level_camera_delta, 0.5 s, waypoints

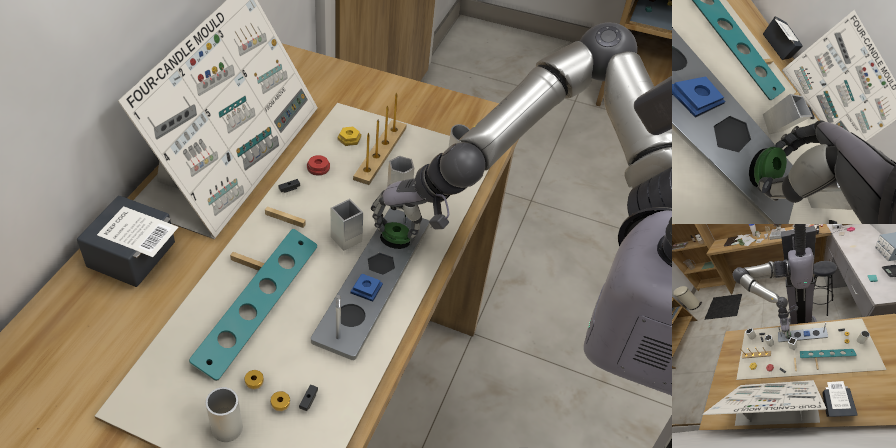R 106 1012 959, 0 100 0, -90 0 44, 41, tips 12 12 104, 20 64 106, 5 66 106, -9 36 47. Base. Camera 1063, 0 72 69, 100 0 0

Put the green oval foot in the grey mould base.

R500504500500501500485t500510499i499496500m501494498r500500500 B500500500
